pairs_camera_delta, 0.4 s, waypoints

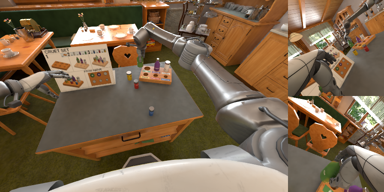R -30 -312 801, 0 60 80, 4 -80 60, 47, tips 13 18 134, 25 82 135, 6 81 135, -11 76 132. L -437 -48 517, 17 25 95, -38 91 -17, 104, tips 9 10 133, 25 -113 134, 6 -113 135, -11 -113 131. Base. Camera 1383, 0 -62 -79

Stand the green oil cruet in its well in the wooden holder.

R: position x=+44 y=+0 z=+8 rotation rx=-0.4 ry=+3.6 rz=+4.5 grip=-15 thumb thumb_x=+1 thumb_y=+12 thumb_z=-2 index index_x=-1 index_y=-6 index_z=-1 middle middle_x=+0 middle_y=-4 middle_z=-1 ring ring_x=+0 ring_y=+0 ring_z=+0 | L: position x=-1 y=+1 z=-1 thumb thumb_x=+0 thumb_y=+1 thumb_z=+0 index index_x=+0 index_y=-1 index_z=+0 middle middle_x=+0 middle_y=-1 middle_z=-1 ring ring_x=+0 ring_y=-1 ring_z=-1 | base forward=+0 left=+0 turn_left=+0.0
